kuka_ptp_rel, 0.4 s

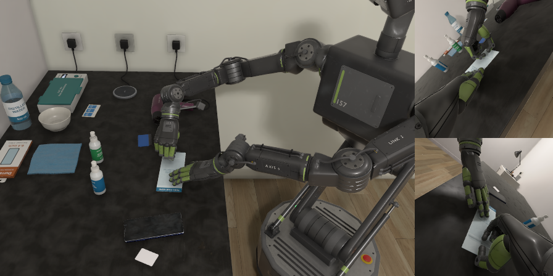R joints 27 59 -23 81 93 -61 -47, 503 -388 0, 7 8 -99, 72 69 10, 6, tips 17 26 106, 19 51 107, 7 43 74, -10 40 66, -21 39 59. L joints 71 -13 -90 52 72 -44 5, 496 -230 -17, -2 -3 -100, -47 88 -1, 31, tips 55 -104 74, 26 -143 97, 4 -156 99, -18 -145 98, -40 -122 85. Torso joints 302. Camera 1026 374 811, -53 -59 -61, -76 65 3

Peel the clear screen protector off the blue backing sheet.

R: PTP_REL {A1 -0.03, A2 0.07, A3 0.04, A4 0.11, A5 0.01, A6 -0.02, A7 0.08}
R: GRIP(0.3)
R: SET_thumb({thumb_x 0.0, thumb_y 6.6, thumb_z 0.4})
L: PTP_REL {A1 0.00, A2 0.03, A3 0.00, A4 0.05, A5 -0.02, A6 0.00, A7 0.03}
L: GRIP(15.6)
L: SET_index({index_x 0.2, index_y 1.2, index_z -1.2})
L: SET_middle({middle_x -0.2, middle_y -1.2, middle_z -0.1})
